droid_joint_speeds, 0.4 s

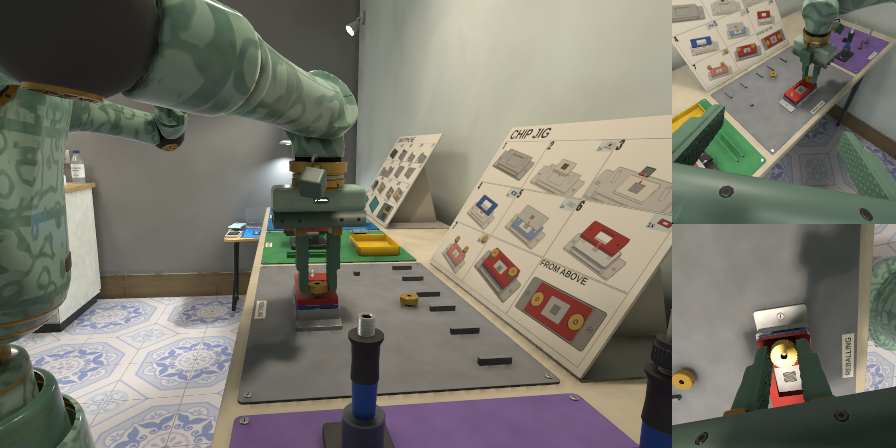R joints 94 68 -89 111 -127 102 117, 468 -342 53, 0 0 -100, -97 25 0, 25. L joints 86 37 -54 142 88 -80 -133, 399 -8 280, 38 -78 -50, -93 -31 -21, 110. Torso joints 237. Camera 266 -801 220, 44 88 -18, 90 -44 2

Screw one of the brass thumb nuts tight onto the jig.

[-0.22, -0.01, 0.27, 0.00, -0.12, 0.13, 1.76, 0.83, 0.00, 0.00, 0.00, 0.00, 0.00, 0.00, 0.00, 0.00, 0.000]
